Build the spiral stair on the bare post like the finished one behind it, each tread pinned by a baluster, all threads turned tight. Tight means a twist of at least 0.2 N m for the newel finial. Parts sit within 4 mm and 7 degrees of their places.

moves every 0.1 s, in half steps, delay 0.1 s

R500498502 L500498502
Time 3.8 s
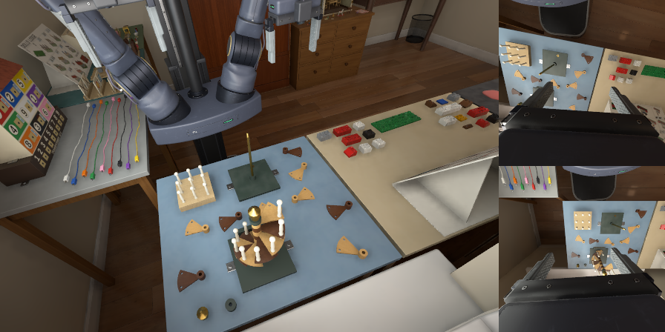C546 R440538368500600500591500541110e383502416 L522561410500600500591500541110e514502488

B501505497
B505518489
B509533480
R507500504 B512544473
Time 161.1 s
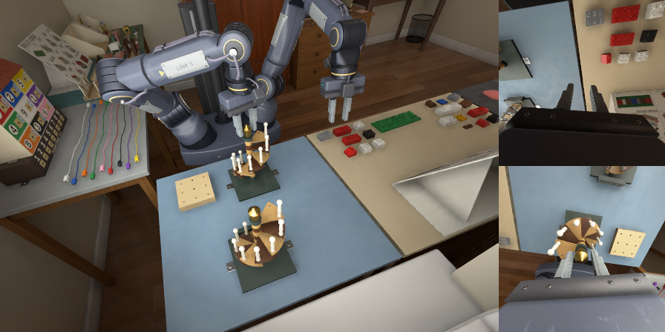C546 R489601385500600500417500445035e413560391 L559611405503598480599500513032e538541492

hold
hold
hold
R498500500500508500500
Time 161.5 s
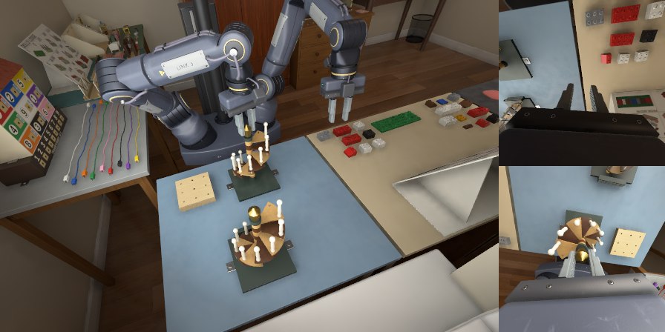C546 R489601385500600500417500445024e413560391 L559611405503598480599500513032e538541492

R498500500500544500500
R498500500500584500500
R498500500500608500500e497478522
R498500500500614500500
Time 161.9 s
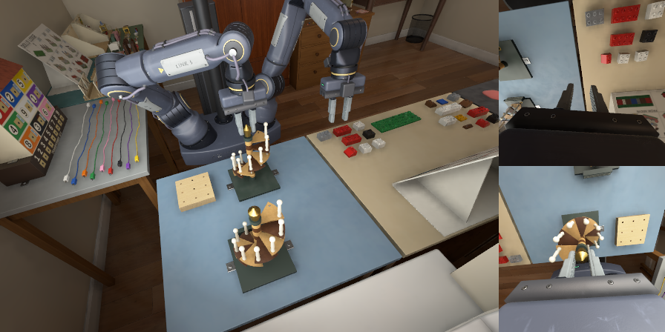C546 R489601385500600500402500479024e413558393 L559611405503598480599500513032e538541492

R498500500500616500500
R498500500500612500500
R496500499500614500500
R496500501500612500500e501484521
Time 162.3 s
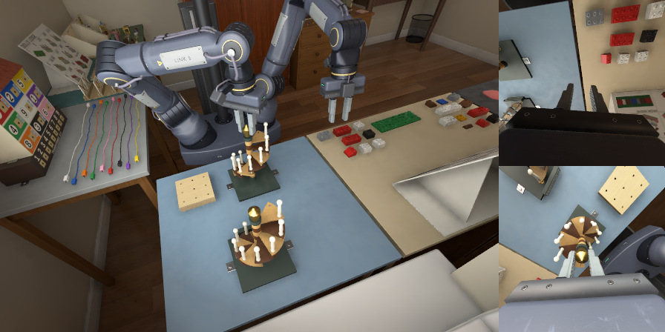C546 R489601385500600500417500555024e413553399 L559611405503598480599500513032e538540491

R496500501500612500500
R496500501500614502500
R496500501500612502500
R496500501500612502500
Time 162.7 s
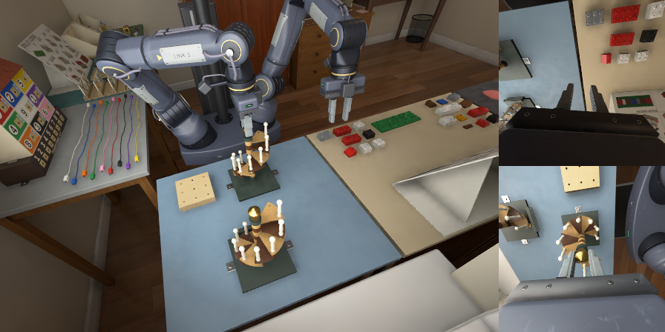C546 R489601385500600500481500598024e413549403 L559611405503598480599500513032e538540491

R496500501500612500500
R496500501500612500500
R496500501500612500500e506492516
R496500501500612500500
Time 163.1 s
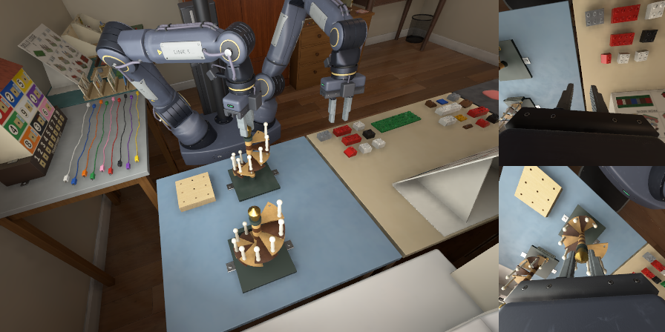C546 R489601385500600500556500583024e414546408 L559611405503598480599500513032e538540492

R495500503500612500500
R495500503502610500500
R497500503502610500500
R497500503500612500500
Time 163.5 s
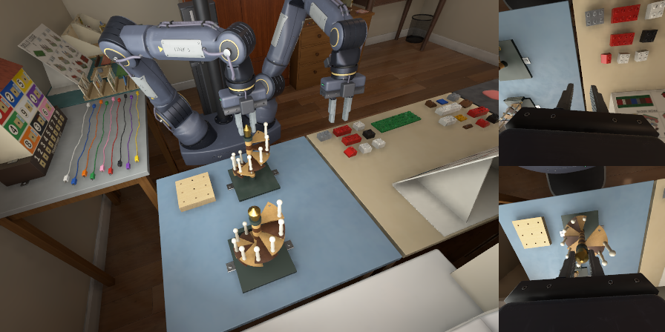C546 R489601385500600500598500519024e415544412 L559611405503598480599500513032e538541492

R497500503500612500500
R497500503500612500500
R497500503500612500500e506494510
R497500503500612500500
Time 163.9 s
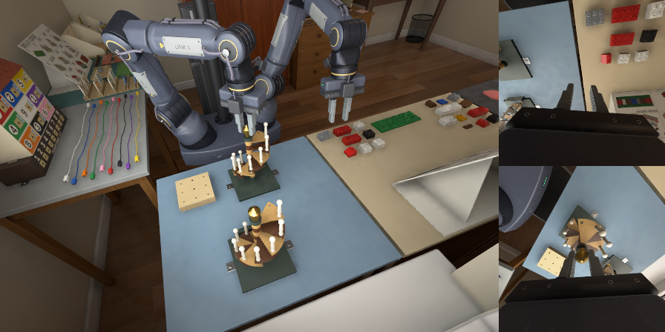C546 R489601385500600500582500443024e417542416 L559611405503598480599500513032e538541492

R498500501500610500500
R498500501500610500500
R498500501500612500500
R498500501500606500510
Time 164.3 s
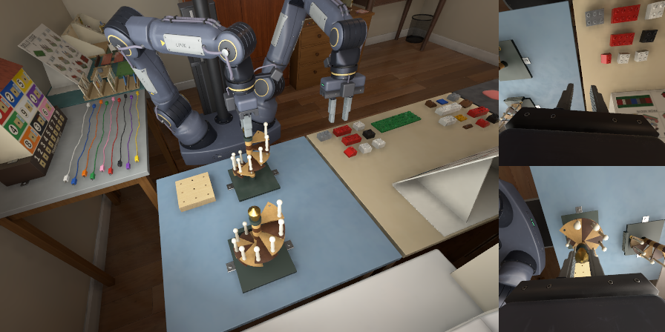C546 R489601385500600500519500402024e418541419 L559611405503598480599500513032e538540492

R498500501500570500500
hold
R498500501500504500500
R500498502
